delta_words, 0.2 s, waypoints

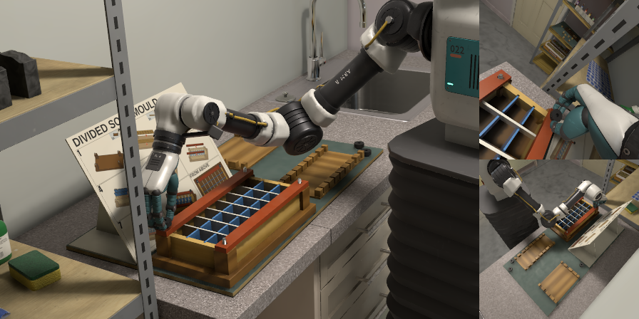R -192 703 1368, 1 100 1, -48 1 -88, 20, tips 15 28 124, 23 63 125, 6 62 126, -10 41 61, -22 40 56. Base. Camera 815, -2 39 92, 100 6 0

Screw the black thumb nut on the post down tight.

R right 0 cw 28 tipleft 1 close 15t501504499i499497499m500497498r500500500l500500500
